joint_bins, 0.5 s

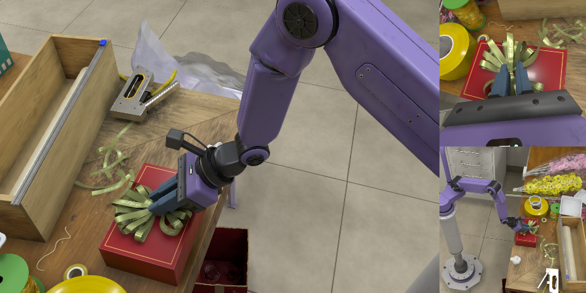R joints -51 72 61 111 133 43 8, 543 43 832, 70 27 -67, 35 -94 0, 16. Camera 311 411 1465, 20 -63 -75, -95 -30 0

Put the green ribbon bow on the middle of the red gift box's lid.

129 128 128 128 127 128 128 115
